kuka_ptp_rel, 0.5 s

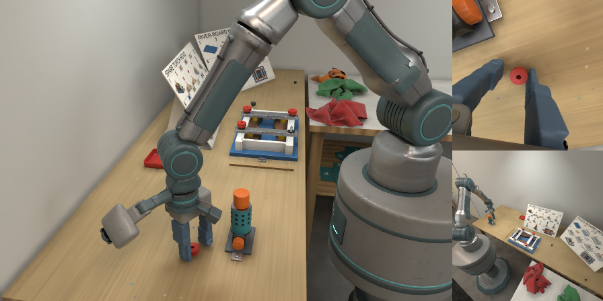R joints -26 41 104 -1 35 64, 521 238 13, 0 -1 -100, 60 80 -1, 44. Torso joints 165. Base. Camera 355 831 598, 12 -87 -48, -99 -13 0

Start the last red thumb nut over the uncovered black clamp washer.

PTP_REL {A1 0.21, A2 0.04, A3 0.03, A4 0.79, A5 -0.06, A6 -0.85}
GRIP(3.6)
